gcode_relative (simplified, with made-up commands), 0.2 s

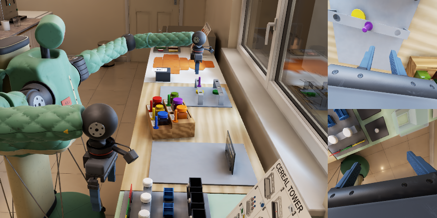R 564 -685 292, 0 0 -100, 0 -100 0, 110. L 711 636 200, 0 0 -100, 15 -99 0, 36. Base. Camera 825 -1337 860, -14 89 -43, 99 17 2

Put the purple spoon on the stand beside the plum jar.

T2 G91 G1 X11.1 Y38.2 Z-8.2
